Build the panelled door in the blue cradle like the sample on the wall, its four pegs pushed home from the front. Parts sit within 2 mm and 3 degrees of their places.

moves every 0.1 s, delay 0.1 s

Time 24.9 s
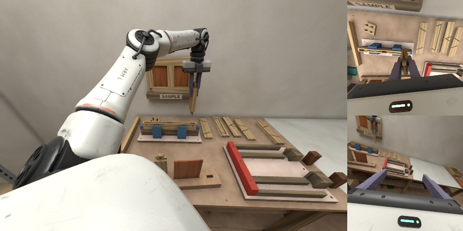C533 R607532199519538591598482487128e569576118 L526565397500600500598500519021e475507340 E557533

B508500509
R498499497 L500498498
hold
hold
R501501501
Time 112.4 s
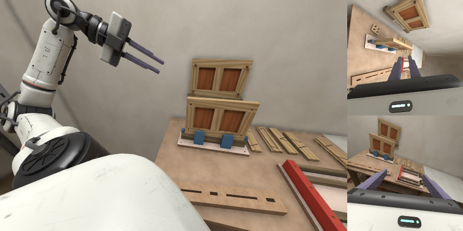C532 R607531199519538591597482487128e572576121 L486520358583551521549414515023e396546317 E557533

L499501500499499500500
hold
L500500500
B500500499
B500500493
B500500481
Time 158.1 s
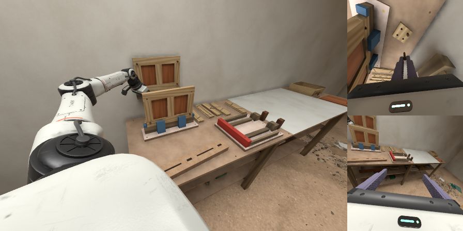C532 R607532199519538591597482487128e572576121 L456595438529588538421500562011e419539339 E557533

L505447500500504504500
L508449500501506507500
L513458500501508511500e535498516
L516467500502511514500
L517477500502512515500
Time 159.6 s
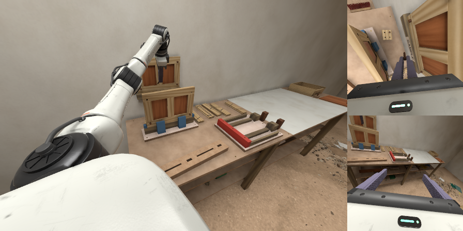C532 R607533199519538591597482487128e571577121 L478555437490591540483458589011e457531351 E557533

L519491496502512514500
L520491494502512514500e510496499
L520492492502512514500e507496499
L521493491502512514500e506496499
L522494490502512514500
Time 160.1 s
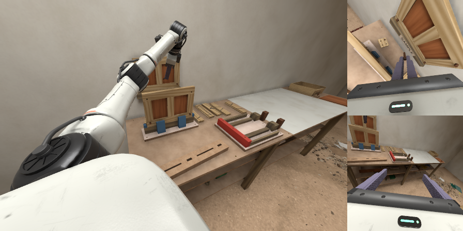C532 R607532199519538591597482487128e572576121 L489549434476584548516454587011e463528350 E557533

L523495488501513514500
L523496486501512514500e506497499
L525496485502512514500e504493498
L526497483501512514500e505493497
L526498482501512514500e508494498
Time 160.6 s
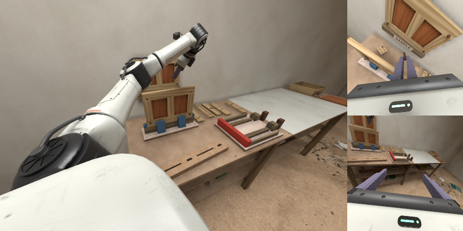C532 R607532199519538591597482487128e572576121 L502546426467574559548460578011e466526350 E557533

L526498482501512514500e507494497
L526498482501512514500e510492497
L526498482502512513500e510491497
L527498481502512513500e512490496
L527498482501512514500e514488494
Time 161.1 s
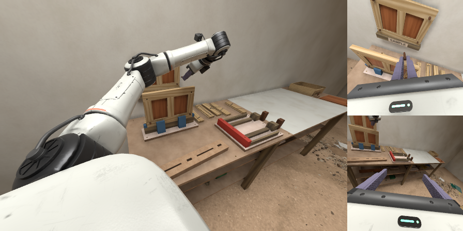C532 R607532199519538591598482487128e572577121 L516546416463562569573473563011e471523349 E557533

L528498482501512514500e515487493
L528499482502513514500e515489494
L527506483502513514500e514491494
L524516487501511513500e514496495
L515532496501508509500e509507500
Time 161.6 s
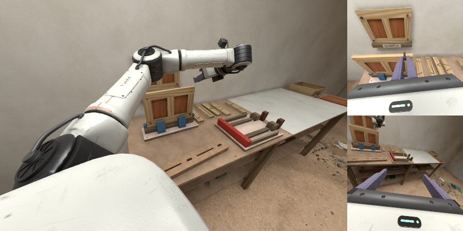C532 R607532199519538591597482487128e572576121 L531547407465549580590494543011e479517345 E557533

L506547505500504505500
L498552510500502502500
L495546512
L493528515
L493509518
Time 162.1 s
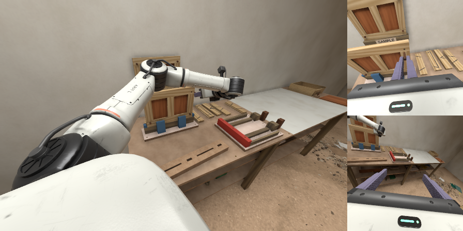C532 R607532199519538591598482487128e572577121 L533568409467546582593500537011e481525347 E557533

L495501512
L498500504
hold
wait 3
L501499500
hold
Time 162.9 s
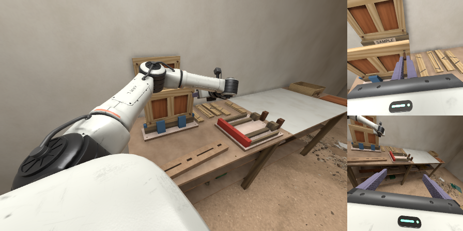C532 R607532199519538591597482487128e572577121 L531571414467547582593500537011e480526347 E557533

hold
hold
L498501504
L496502508499501500500
L496502509
L497500507
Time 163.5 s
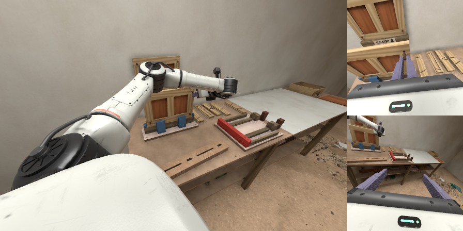C532 R607532199519538591598482487128e572577121 L530571416467547582593500537011e479527348 E557533

hold
L499500501
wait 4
L499500501
hold
hold
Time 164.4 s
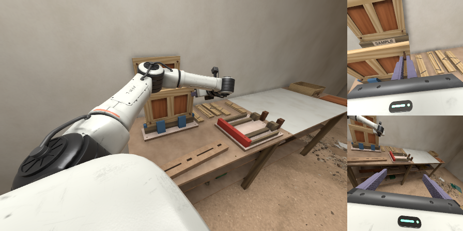C532 R607532199519538591598482487128e572577121 L529571418468547582593500536011e478527348 E557533

hold
L499500502499499500500
L498500503498499499500
L497500504498500499500
L497500504497500499500
L497500504497499499500
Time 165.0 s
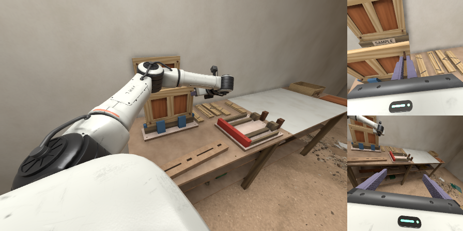C532 R607532199519538591598482487128e572577121 L529571419468549581593500537011e478527348 E557533

L497500505497499498500
L495501507
L494502509498499499500
L493502511498499500500
L492503512498499500500
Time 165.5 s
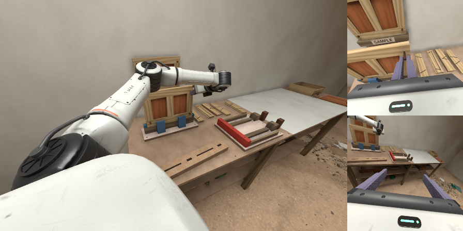C532 R607532199519537591598482487128e572577121 L528570421469554578593499537011e477526349 E557533

L492503511
hold
hold
hold
L496504503503499501500
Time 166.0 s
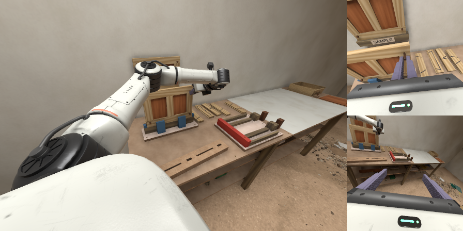C532 R607532199519537591598482487128e571577122 L527570423470556577593500537011e476526349 E557533

L499504497505499502500
L501503494505499502500
L503502492503500502510
L502502494501500501508
hold
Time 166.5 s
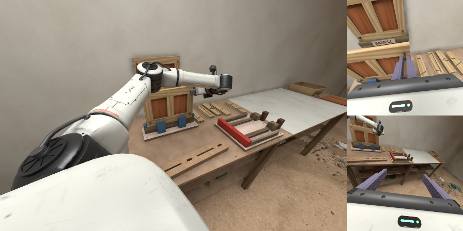C532 R607532199519538591598482487128e572577121 L529571420468549581593499537011e477527348 E557533

L500501499
hold
L501500500500500500500
L501500499
L502500494
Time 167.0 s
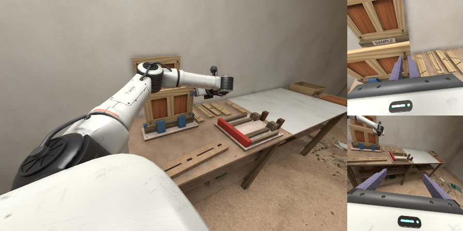C532 R607532199519538591597482487128e572577121 L529571419468549581593500537019e478527348 E557533

L504500489e504497499
L505500488501499500500e506497498
L504501490e506497498
L502501494e504498499
L501500498e502501500
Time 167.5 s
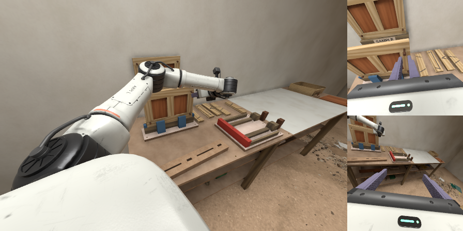C532 R607532199519538591598482487128e572576121 L531571414467548581593499537019e479526348 E557533

Le501501500
L500500500500500501481
hold
hold
hold
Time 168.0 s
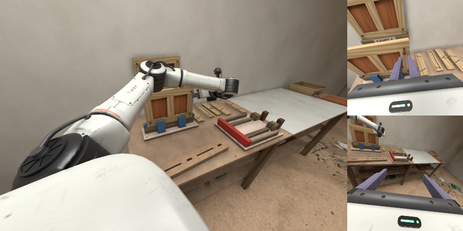C532 R607532199519538591598482487128e572576121 L531571413467548581593500538019e480526347 E557533

hold
hold
L499500501
L498501503
L497500506
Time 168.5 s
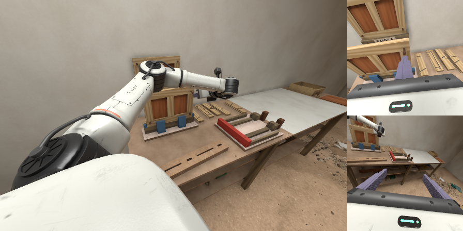C532 R607532199519538591597482487128e572576121 L531571414467548581593500538000e480526347 E557533

L497500507499500499500
L497499507498500498500
L498499506497500499500
L497499506497500499500
L496500507497499499500
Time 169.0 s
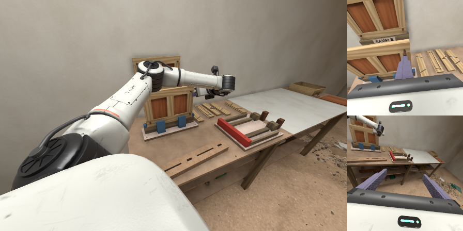C532 R607532199519538591597482487128e572576121 L529571417468550580593500538000e479526348 E557533

L494501509497499499500
L493502512498499499500
L491502514498499499500
L489504516
L488505517
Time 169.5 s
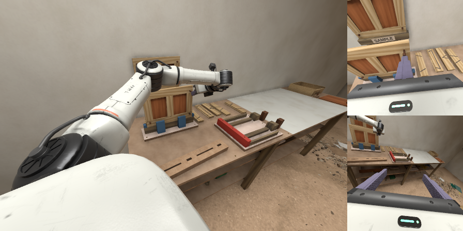C532 R607532199519537591598482487128e571576122 L528571420468555577593500538000e477526349 E557533

L489505518
L489504518
L489504517
L489504516
L489504515
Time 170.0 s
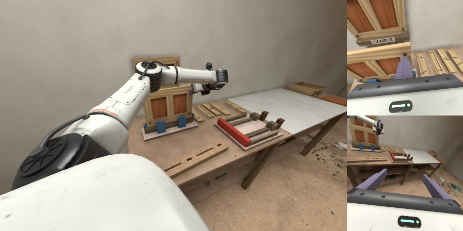C532 R607532199519537591598482487128e571576122 L526571425469556577592500538000e476526349 E557533

hold
hold
hold
L490506513
L490507513
hold
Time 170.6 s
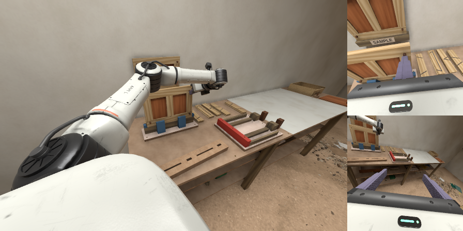C532 R607532199519537591598482487128e571576122 L526571426469556577593500538000e476527349 E557533

hold
L489503513
L489501513
hold
L490503511
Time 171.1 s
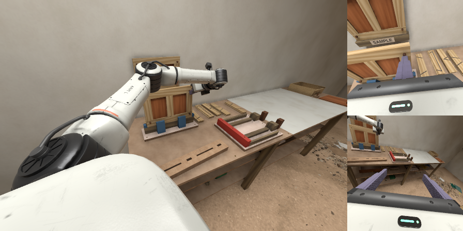C532 R607532199519537591598482487128e571576122 L526571426469556577593500537000e476527349 E557533

L494504504502499501500
L500504497504499502500
L503504493506499503500
L506502489507500503500
L508497481
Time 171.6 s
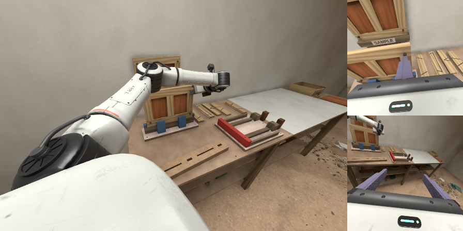C532 R607532199519538591597482487128e572576121 L527571423468553579592500538000e478527348 E557533

L511491474
R500500499 L510475478
R500500500 L506460486e503481495
L502451490500499499500e501477494
L499450491500498498523e499477493
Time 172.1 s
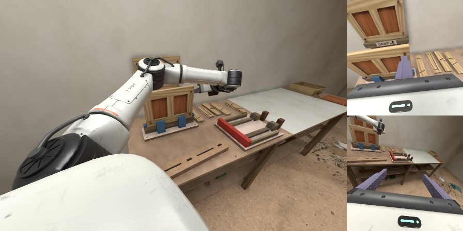C532 R607532199519538591597482487128e572576121 L532561412467548581593500538000e480522347 E557533

L489457495499495494500
L478467501499491490500
L470483507498488488500
L467496511498488487500
L467501512498488486500
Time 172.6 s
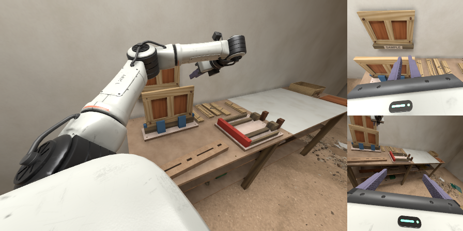C532 R607532199519538591598482487128e572576121 L524541411464554576586488549023e475514345 E557533

L467502511499487486500
L467502511499487486500
L467502511498488486500
L467502511498488486500
L468502511498487487500
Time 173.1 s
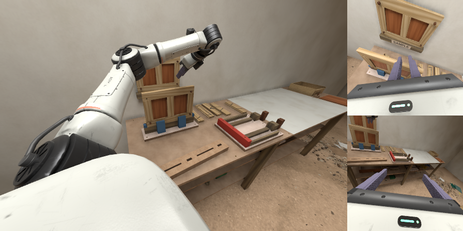C532 R607532199519538591598482487128e572576121 L505542418464567565567469568023e462517348 E557533

L468502511498487487500
L469502511498488486500
L469503509499488486500
L469505508499488487500
L471507507498488487500
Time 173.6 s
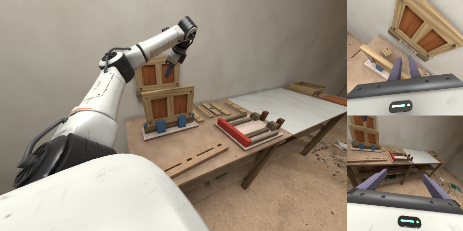C532 R607532199519538591598482487128e572576121 L488543424469578555539458582023e451520348 E557533

L472508505498488486500
L473508503499488486500
L473510502498487486500
L474512500498488487500
L474513499498488487500
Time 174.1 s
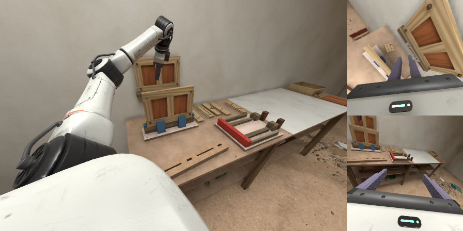C532 R607532199519538591598482487128e572576121 L474547426478586547511455588023e441525347 E557533

L475514498498488486500
L476516496498488486500
L477517494498488487500
L478518494498487486500
L478519493498487486500
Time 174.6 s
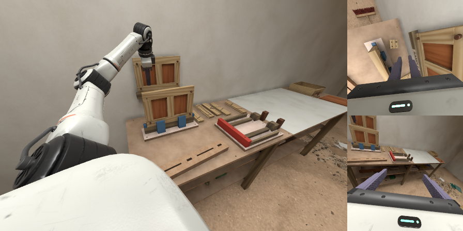C532 R607532199519538591598482487128e572576121 L459556425493592539476461589023e429533344 E557533

L477519492498488486500
L477518492498488486500
L478518493498488486500
L479519493498488487500e483521487
L479519493498488487500e485523487
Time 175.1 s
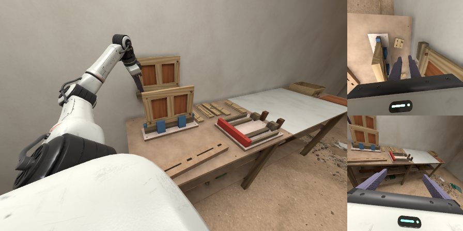C532 R607532199519538591598482487128e572576121 L447566421510593536446475581023e416543338 E557533

L479521495498488486500
L480525497498488486500
L485535501498489487500
L492544507499490489500e492522487
L501549513499493493500e497516492
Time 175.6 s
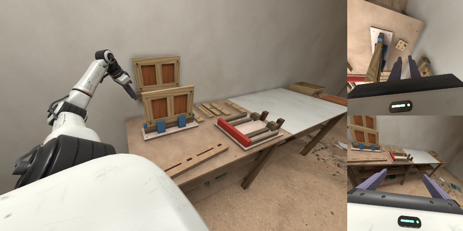C532 R607532199519538591597482487128e572576121 L437577419524590536427492568023e408555330 E557533

L509549517499497497500e502507499
L512549519500499499500e505502504
L515547520e508499508
L515544519e511497512
L514539518e513495513
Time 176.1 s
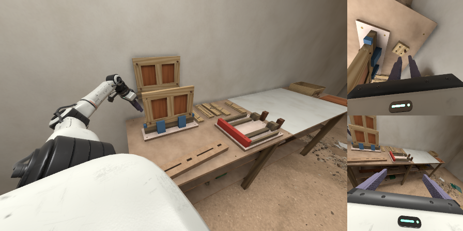C532 R607532199519538591598482487128e572577121 L441607428529588537421501561023e410560330 E557533

L511531514
L507521510
L503511506
hold
hold
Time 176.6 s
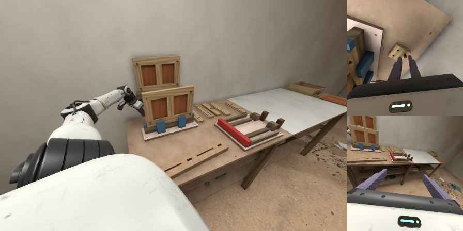C532 R607532199519538591597482487128e572577121 L446622434529588537421500561023e415557335 E557533

hold
Le499496501
Le498491501
Le499488503
Le499487502
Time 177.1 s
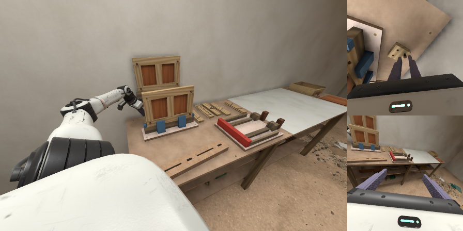C532 R607532199519538591597482487128e572576121 L445622434529588537421500562023e415555335 E557533

Le500489503
Le500490502
Le500490502
L500500500
Le501492502
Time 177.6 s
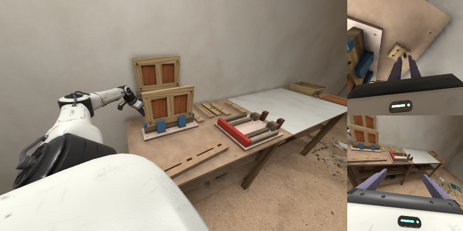C532 R607532199519538591597482487128e572576121 L445622434529588537421500562023e415549336 E557533

hold
Le500492501
hold
Le500494501
hold
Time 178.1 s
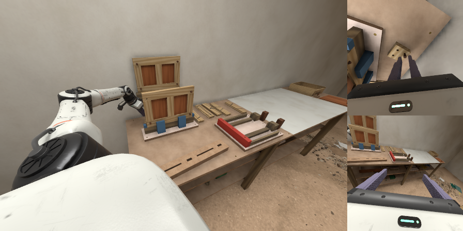C532 R607532199519538591597482487128e572577121 L445622434529588537421500562023e415545337 E557533

Le501494502
hold
hold
Le500496501
hold
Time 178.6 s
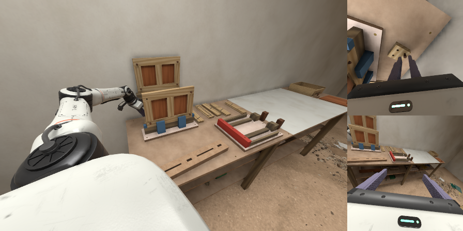C532 R607533199519538591597482487128e572577121 L446622434529588537421500562023e416544337 E557533

hold
hold
hold
R500498500 L502504503
L504511506
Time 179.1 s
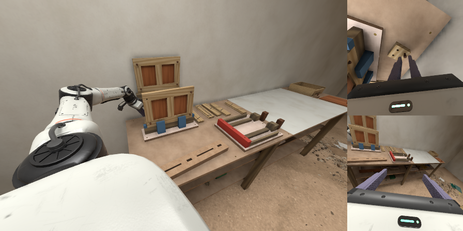C532 R607533199519538591598482487128e571577121 L446623434529588537421500562023e416543338 E557533

L505515507
L504513506
L503507504
hold
L500500500
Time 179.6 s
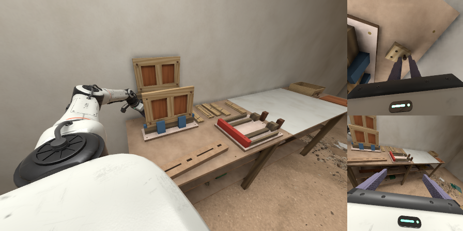C532 R607532199519538591598482487128e572577121 L448628437529588537421500562023e422544342 E557533

L499500500501500500477
hold
L500500500500500500500
hold
hold
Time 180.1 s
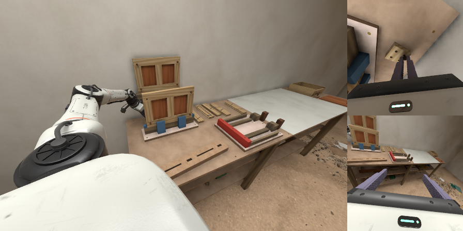C532 R607532199519538591597482487128e572577121 L448628437529588538421500562011e422544341 E557533

hold
hold
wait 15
L500495500
L500485500e496492498
L500477500e495487497
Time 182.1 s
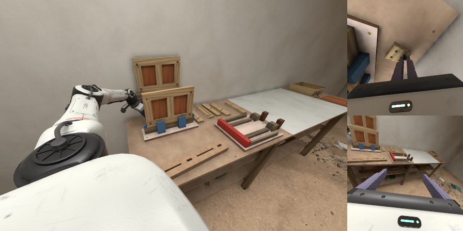C532 R607532199519538591598482487128e572577121 L448628437529588537421500562011e422544341 E557533

L500470499e494482497
L501457501
L504446502
L506438502
L504440500500501500500
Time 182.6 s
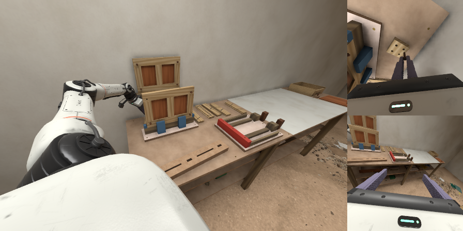C532 R607532199519538591597482487128e572577121 L447616437529588537421500561011e419538339 E557533

L502445500
L500445501
L500447499500501501500
L501450497500502502500
L501451496500503503500e507484501
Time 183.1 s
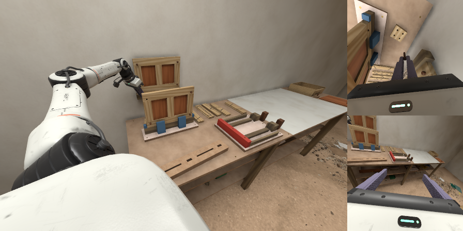C532 R607532199519538591597482487128e572577121 L448584437528588537422499562011e417530338 E557533

L501450494501504505500e509472500
L504446492501506507500
L505445490501508508500
L506448488502509509500
L506452485502511511500
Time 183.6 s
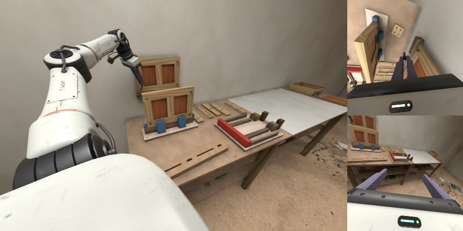C532 R607532199519538591597482487128e572577121 L449556433522591536428490569011e424515337 E557533

L505458483502512513500
L505469483502512514500
L504481483502512514500
L504492483501512514500
L504499483501513514500
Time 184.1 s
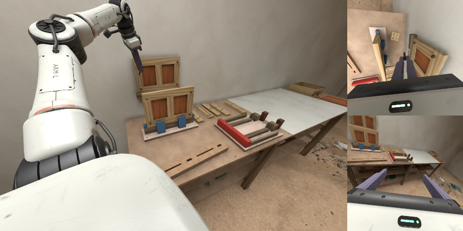C532 R607532199519538591597482487128e572577121 L451536424507593537450472582011e428502332 E557533

L505503483501513514500
L505504483502512514500
L505504484502512514500
L505504484501512514500
L505504484501512514500
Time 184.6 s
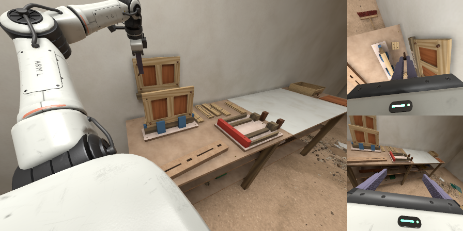C532 R607532199519538591598482487128e572577121 L454537415491591540480459589011e423499327 E557533

L505505483502513514500e493498493
L505504484502513514500
L505503484501512514500
L505503484501512514500
L506504484501512514500
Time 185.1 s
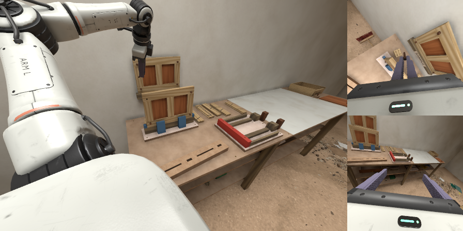C532 R607532199519538591597482487128e572577121 L457539406477585548513454588011e420496322 E557533

L506504484501512514500e497499496
L506503484502512514500e497499497
L506503484502513514500
L506503484501513514500
L507503485501512514500
